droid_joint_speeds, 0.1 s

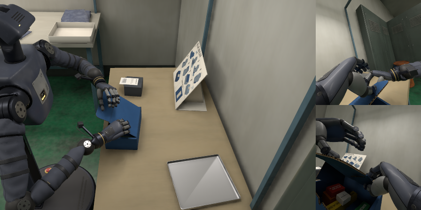R joints 11 47 -44 126 -21 -17 88, 470 -51 914, 43 70 -57, 71 13 69, 2, tips 14 37 124, 23 54 124, 5 54 122, -12 59 120, -28 57 109. L joints 29 47 -47 136 45 -26 36, 395 -16 1006, 12 -77 -63, -60 45 -66, 55, tips 17 -15 124, 21 -84 126, 4 -84 126, -13 -85 122, -27 -87 109. Torso joints 658. Base. Camera 531 -962 1780, 9 77 -63, 100 -8 4

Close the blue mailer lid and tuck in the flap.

[0.01, 0.00, 0.00, 0.00, 0.00, 0.00, 0.00, 1.00, 0.000, 0.000, 0.000, 0.002, 0.011, 0.010, 0.000, 0.000, 0.000, 0.000, 0.000, 0.000, 0.000, 0.000, 0.000, -0.57, -0.31, 0.27, -0.01, -0.62, -0.31, 0.29, 0.34, 0.007, 0.015, -0.007, 0.000, 0.000, 0.000, 0.000, 0.000, 0.000, 0.000, 0.000, 0.000, 0.000, 0.000, 0.000, 0.000, 0.000, 0.000, 0.00]
